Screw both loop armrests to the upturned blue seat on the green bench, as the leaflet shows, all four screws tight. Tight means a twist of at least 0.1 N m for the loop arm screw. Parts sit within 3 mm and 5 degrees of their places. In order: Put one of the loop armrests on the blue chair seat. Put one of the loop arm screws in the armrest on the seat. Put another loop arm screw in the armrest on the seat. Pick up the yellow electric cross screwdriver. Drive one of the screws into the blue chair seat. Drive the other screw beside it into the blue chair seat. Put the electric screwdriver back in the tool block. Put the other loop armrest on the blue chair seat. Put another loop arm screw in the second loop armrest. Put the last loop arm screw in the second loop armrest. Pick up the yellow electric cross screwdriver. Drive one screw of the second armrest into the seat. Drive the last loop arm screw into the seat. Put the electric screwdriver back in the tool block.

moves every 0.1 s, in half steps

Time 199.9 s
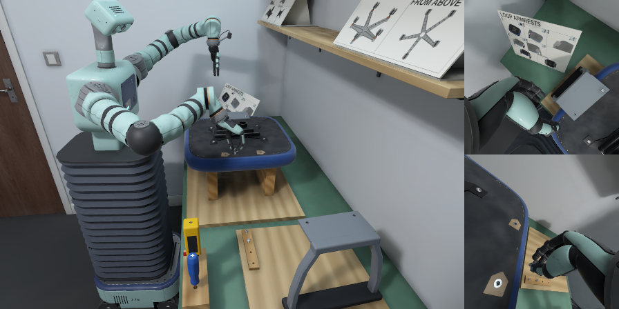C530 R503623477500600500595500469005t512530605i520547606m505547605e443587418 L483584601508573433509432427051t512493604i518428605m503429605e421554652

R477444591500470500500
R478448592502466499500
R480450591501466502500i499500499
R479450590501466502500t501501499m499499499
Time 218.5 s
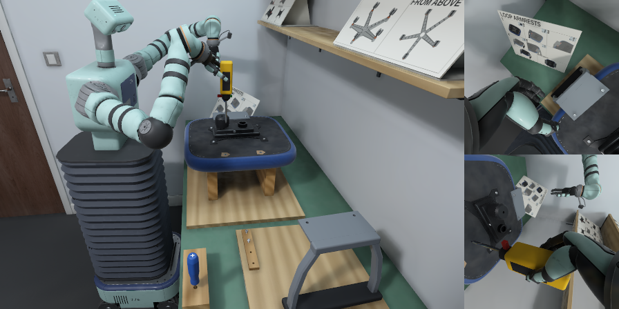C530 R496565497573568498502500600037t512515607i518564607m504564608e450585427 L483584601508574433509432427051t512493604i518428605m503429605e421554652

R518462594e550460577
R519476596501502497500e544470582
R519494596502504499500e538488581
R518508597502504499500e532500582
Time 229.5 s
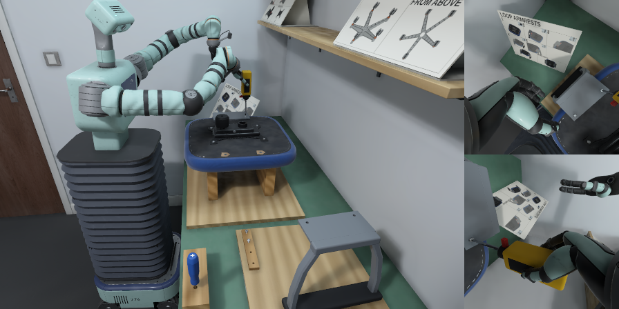C530 R518591576571569515479501598036t521514606i518563607m504561607e464586486 L483584601508573433509432427051t512493604i518428605m503429605e421554652

hold
Rt499523495
R497494495502500499500t496522496m500493498
Rt494521496
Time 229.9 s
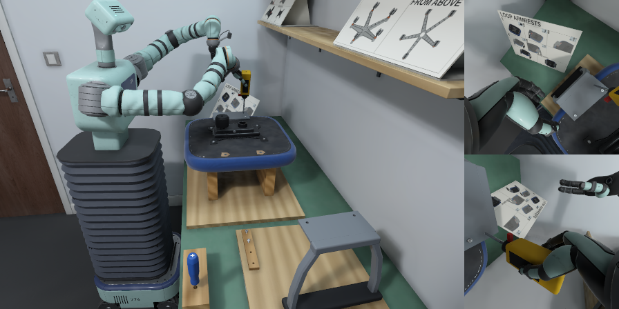C530 R517591576571568516479500598034t527515605i518563607m503560607e464586486 L483584601508573433509432427051t512493604i518428605m503429605e421554652

R495494496
R491484497500498500500t494521496
R481474496497496499500
R456478496493492497500
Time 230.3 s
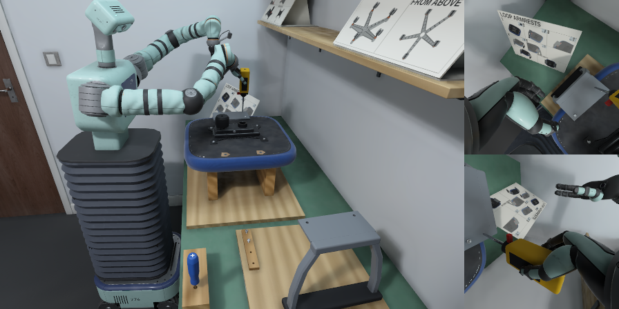C530 R516588576571568516477501597034t526515606i518564607m503560607e464585486 L483584601508573433509432427051t512493604i518428605m503429605e421554652

R434490496491488497500
R416498494488486496500
R403500493485482496500
R403500493485482496500
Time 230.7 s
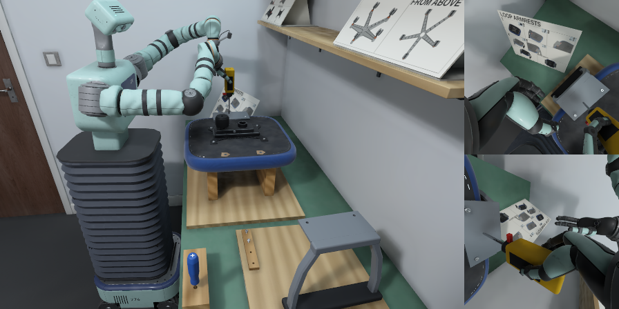C530 R496588575572567518465512593034t525515606i518564607m503561607e465584481 L483584601508573432509432427051t512493604i518428605m503429605e421554652

R412500495486484497500
R432500496487486499500
R453500496493490500500
R474498498
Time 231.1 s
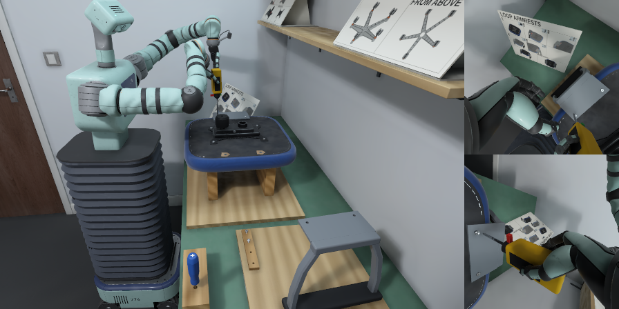C530 R484589575572567520458519589034t525515606i518564607m503561607e465582480 L483584601508573432509432427051t512493604i518428605m503429605e421554652

R491496497498500501500
R495496496498500501500
hold
hold
hold
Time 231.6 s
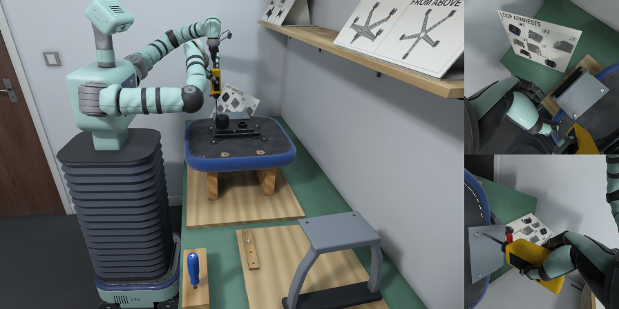C530 R483589575571568519457519588034t525515606i518564607m503561607e465581480 L483584601508573433509432427051t512493604i518428605m503429605e421554652

R498484497
R498474497
R496480498
R496488498
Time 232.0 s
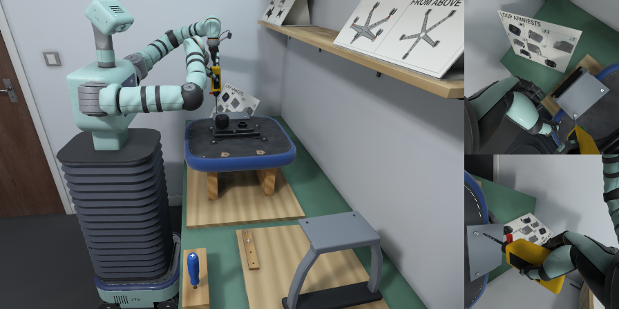C530 R483586575571568519457520588034t525515606i518564607m503561607e465579481 L483584601508573433509432427051t512493604i518428605m503429605e421554652

hold
hold
Rt492521496
R496496498t490522496
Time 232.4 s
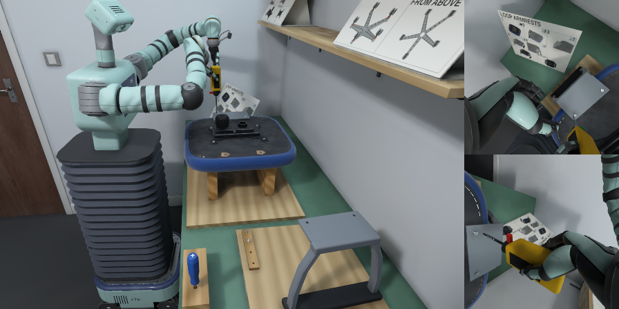C530 R483586575571568519457519588035t525515606i518564607m503561607e465579481 L483584601508573433509432427051t512493604i518428605m503429605e421554652

hold
Rt494522495
Rt498523495m500490497
hold
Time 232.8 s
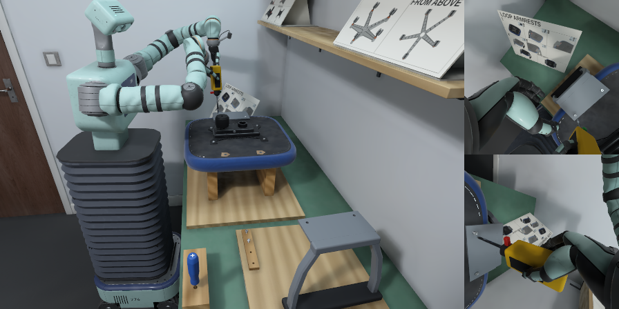C530 R483586575571568519457519588036t519515606i518564607m503562607e465579481 L483584601508573433509432427051t512493604i518428605m503429605e421554652

Rt500523495
hold
hold
Rt492524495
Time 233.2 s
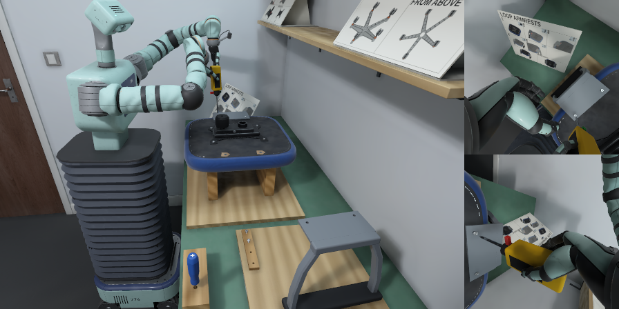C530 R483586575571568519457519588036t521515606i518564607m503562607e465579481 L483584601508573433509432427051t512493604i518428605m503429605e421554652

Rt491524495
hold
Rt496524495
Rt499524495
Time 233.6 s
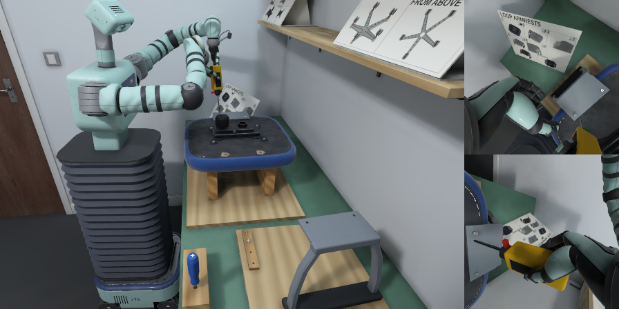C530 R483586575571568519457519588036t515515606i518564607m502563607e465579481 L483584601508573433509432427051t512493604i518428605m503429605e421554652

hold
hold
hold
hold
Rt497524495
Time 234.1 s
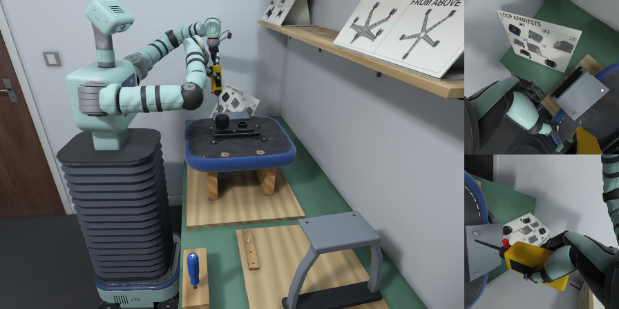C530 R483586575571568519457519588036t516515606i518564607m502563607e465579481 L483584601508573433509432427051t512493604i518428605m503429605e421554652

Rt495525495
Rt493525494
Rt493525494
hold
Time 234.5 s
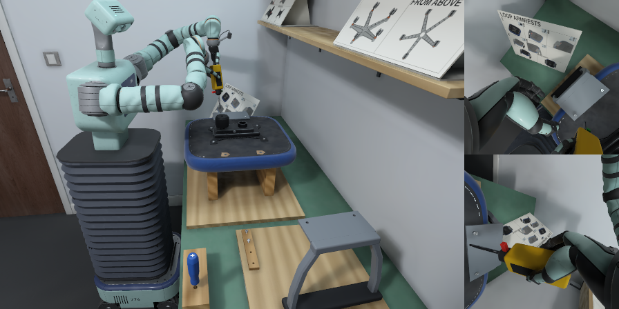C530 R483586575571568519457519588037t510515606i518563607m502565607e465579481 L483584601508573433509432427051t512493604i518428605m503429605e421554652

Rt498525494
hold
hold
hold
R495498496506506501500
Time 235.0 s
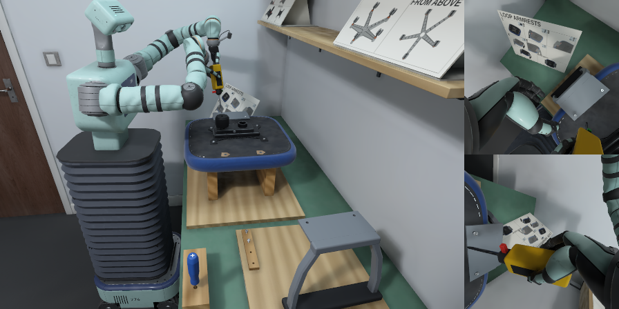C530 R483586575571568519457519588037t509515606i518563607m503565608e465579481 L483584601508573433509432427051t512493604i518428605m503429605e421554652

R493500493512512504500
R490500492517518508500
R489502491521522510500
R489502491521522510500
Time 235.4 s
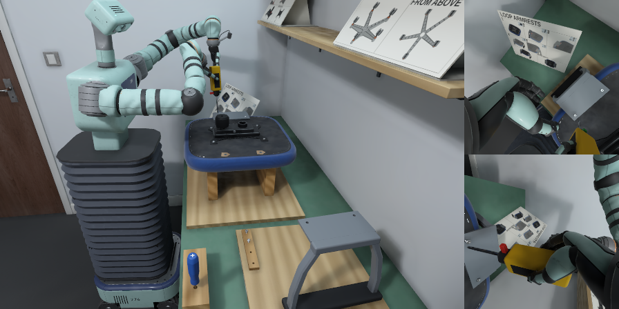C530 R481587574569569519471504596037t509515606i518563607m503565608e465583478 L483584601508573433509432427051t512493604i518428605m503429605e421554652

R490502492518520509500
R491500494515516507500
R492498496511510505500
R495496496506506501500
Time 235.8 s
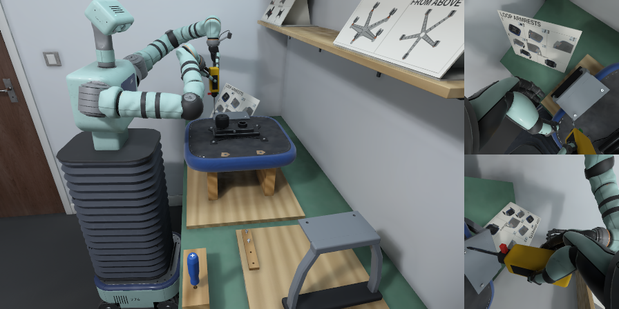C530 R480588573568571518481493598037t509515606i518563607m503565608e465586477 L483584601508573433509432427051t512493604i518428605m503429605e421554652

hold
hold
R503498493
R508502490
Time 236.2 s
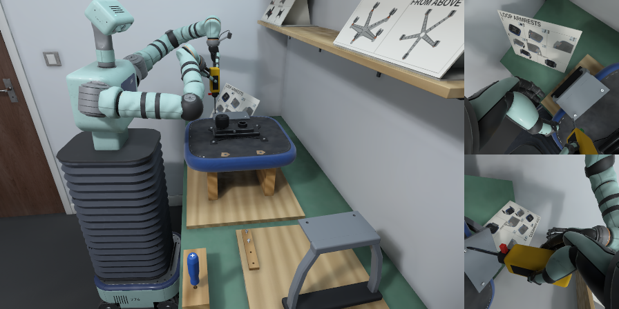C530 R481589573568571518482493598037t509515606i518563607m503565608e465587476 L483584601508573433509432427051t512493604i518428605m503429605e421554652

R508502490
R507502493
R505500497
R500500500
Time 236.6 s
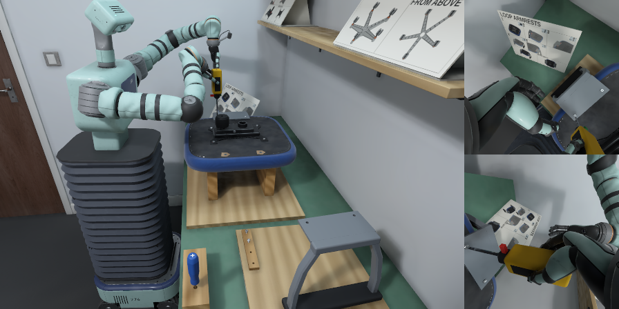C530 R483590572568571518482493598037t508515606i518563607m503565608e465588475 L483584601508573433509432427051t512493604i518428605m503429605e421554652

R498502501
R500502500
R498502497
R495504496
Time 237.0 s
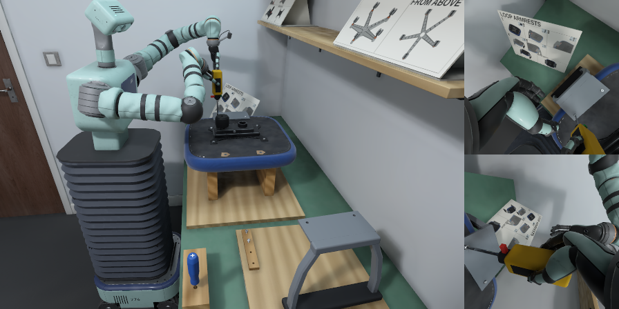C530 R483591572568571518482493598037t508515606i518563607m503565608e465589475 L483584601508573433509432427051t512493604i518428605m503429605e421554652

R495506496
R495508496
hold
hold
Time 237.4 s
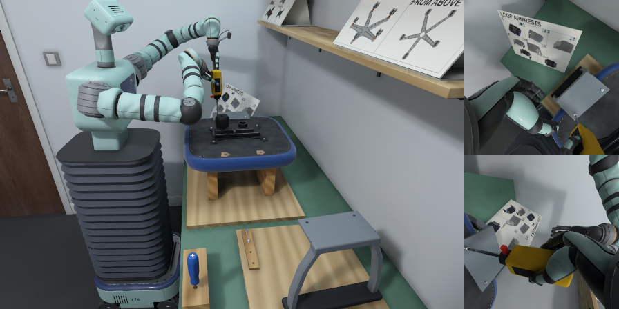C530 R482592572569570519482492598036t506516606i517563607m502566607e465590475 L483584601508573433509432427051t512493604i518428605m503429605e421554652

R502506496
hold
hold
hold
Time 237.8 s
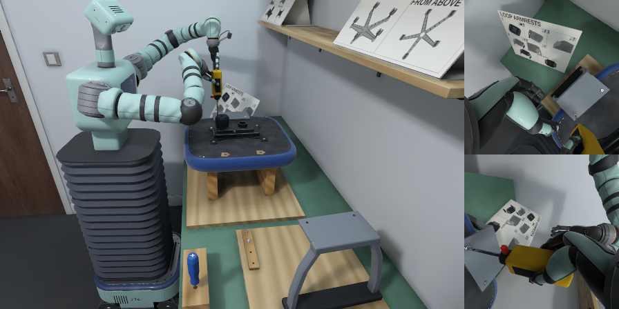C530 R483592572569570519482492598036t506516606i517563607m502566607e465590475 L483584601508573433509432427051t512493604i518428605m503429605e421554652

hold
hold
hold
R501506497
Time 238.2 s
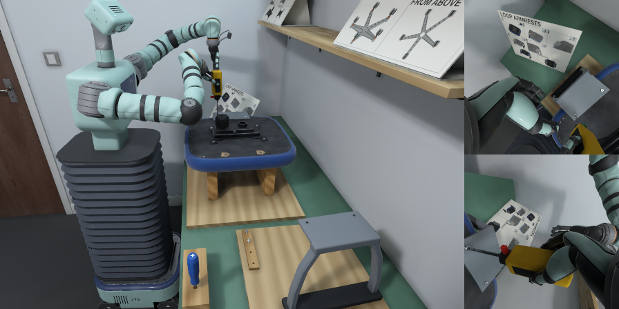C530 R483592572568570519482492598036t506516606i517563607m502566607e465590475 L483584601508573433509432427051t512493604i518428605m503429605e421554652

hold
hold
hold
hold
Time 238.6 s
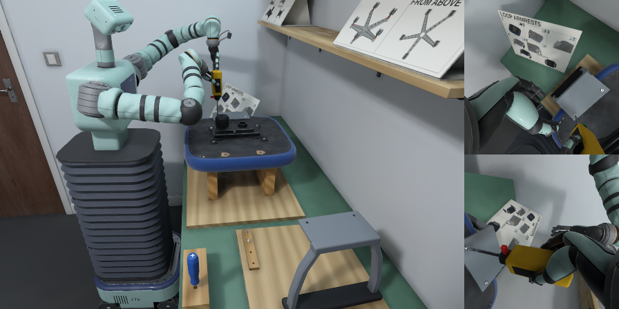C530 R483592572569570519482492598036t506516606i517563607m502566607e465590475 L483584601508573433509432427051t512493604i518428605m503429605e421554652

hold
hold
R498504497
hold
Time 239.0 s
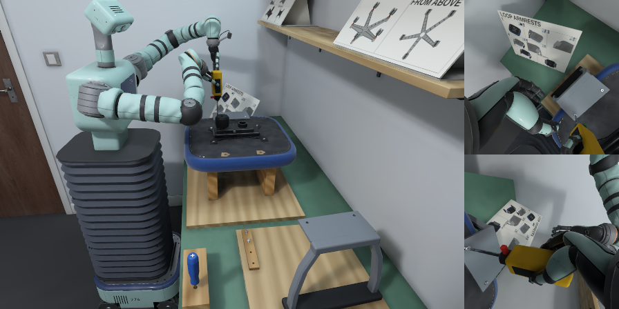C530 R483592572568570519482492598036t506516606i517563607m502566607e465590475 L483584601508573433509432427051t512493604i518428605m503429605e421554652

hold
R501504497
hold
hold
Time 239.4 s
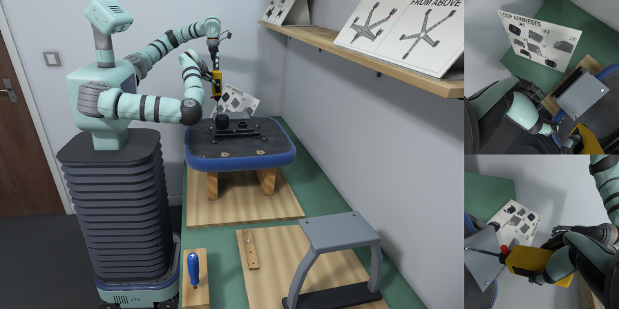C530 R483593572568570519482492598036t506516606i517563607m502566607e464591475 L483584601508573433509432427051t512493604i518428605m503429605e421554652

hold
hold
hold
R498504497
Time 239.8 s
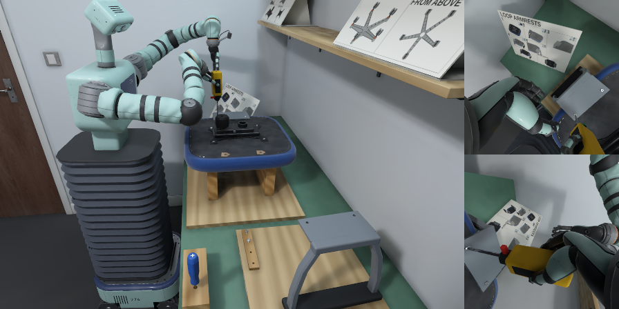C530 R483593572568571519482492598036t506516606i517563607m502566607e464591475 L483584601508573433509432427051t512493604i518428605m503429605e421554652

hold
R501504497
hold
hold
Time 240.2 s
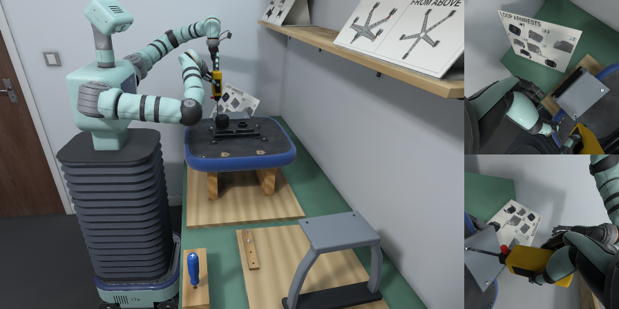C530 R483593572568570519482492598036t506516606i517563607m502566607e464591475 L483584601508573433509432427051t512493604i518428605m503429605e421554652

hold
hold
hold
R498504497
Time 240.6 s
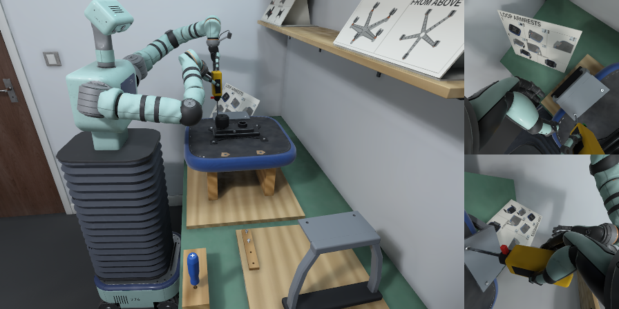C530 R483593572568571519482492598036t506516606i517563607m502566607e464591475 L483584601508573433509432427051t512493604i518428605m503429605e421554652

hold
R501504497
hold
hold
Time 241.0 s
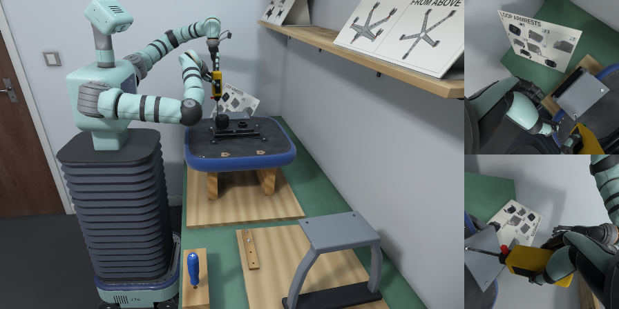C530 R483593572568570519482492598036t506516606i517563607m502566607e464591475 L483584601508573433509432427051t512493604i518428605m503429605e421554652

hold
hold
R498504497
hold
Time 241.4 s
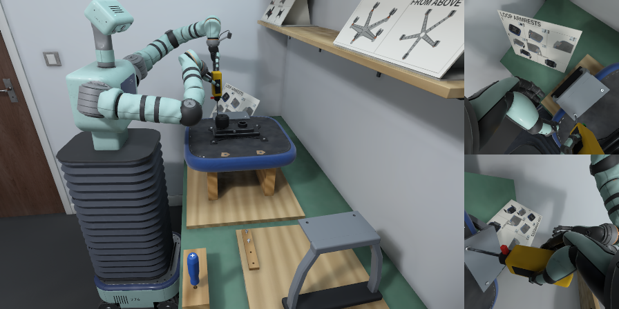C530 R482593572568570519482492598036t506516606i517563607m502566607e464591475 L483584601508573433509432427051t512493604i518428605m503429605e421554652

hold
R501504497
hold
hold
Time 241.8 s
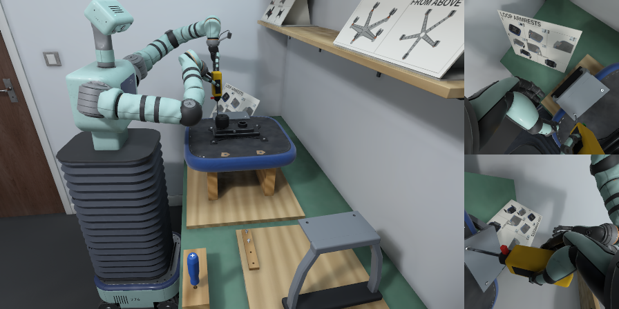C530 R483593572568570519482492598037t506516606i517563607m502566607e464591475 L483584601508573433509432427051t512493604i518428605m503429605e421554652

hold
hold
hold
hold
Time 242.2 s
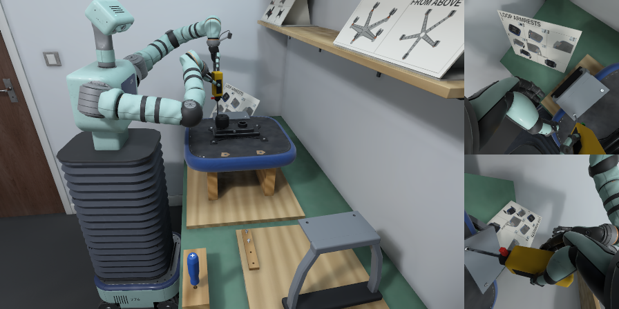C530 R483593572568571520480491598037t503515605i518562606m503566607e464592474 L483584601508573433509432427051t512493604i518428605m503429605e421554652

R497498495497492499500
R498494494497480499500e499508491
R500494493497478499500
R500496493497476499500
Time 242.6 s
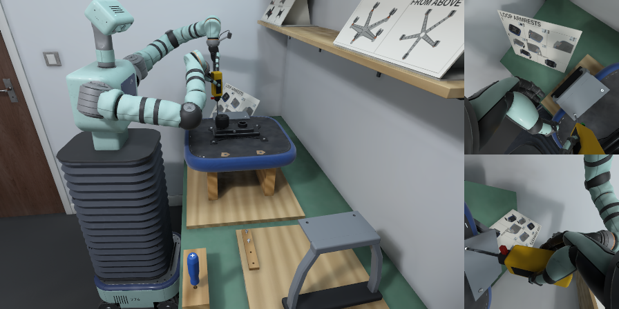C530 R483593572564571530465492593037t507515606i518563607m503565607e464593472 L483584601508573433509432427051t512493604i518428605m503429605e421554652

R498496494499474498500
R498496494499476498500
R498496497500486500500
hold
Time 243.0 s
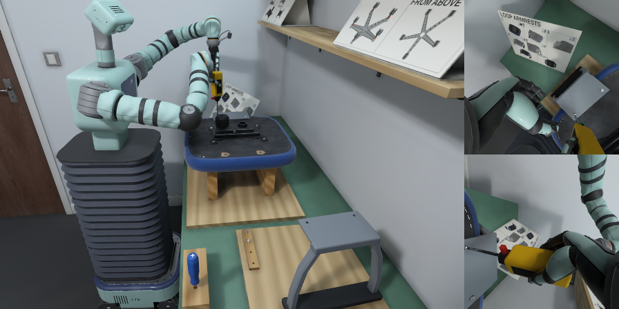C530 R483593572559571539452492588037t507515606i518563607m502565607e464594470 L483584601508573433509432427051t512493604i518428605m503429605e421554652

hold
hold
hold
R498492497
R498488497
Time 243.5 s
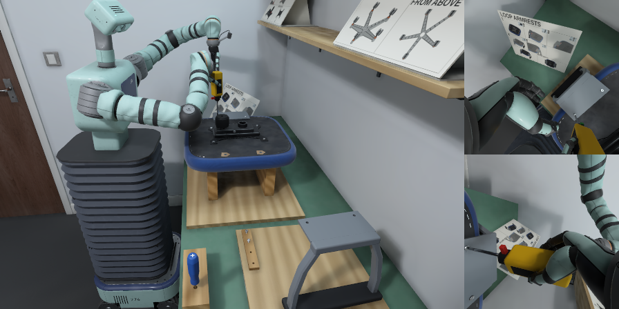C530 R483592572559571539452492588037t507515606i518563607m503565607e464594471 L483584601508573433509432427051t512493604i518428605m503429605e421554652

R498488497
R496490498
hold
hold
hold
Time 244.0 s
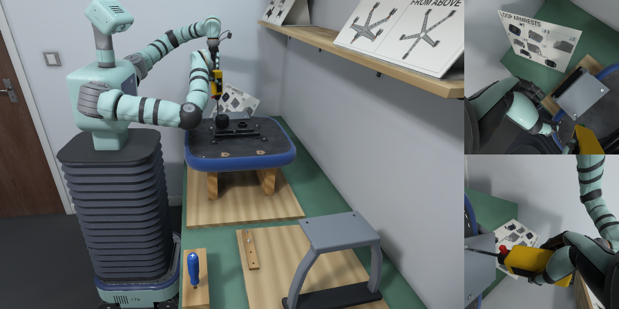C530 R483591572559571539452492588037t507515606i518563607m503565607e464593471 L483584601508573433509432427051t512493604i518428605m503429605e421554652

R497480488
R495462479
R493456458500502500500
R493458437
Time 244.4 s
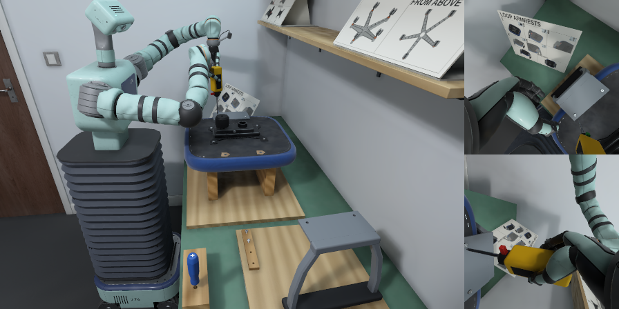C530 R482587569559571539453492588037t507515606i518563607m503565607e465589467 L483584601508573432509432427051t512493604i518428605m503429605e421554652

R493454420500504500500
R492452411
R493450408498504501500e486478430
R493448408498504501500
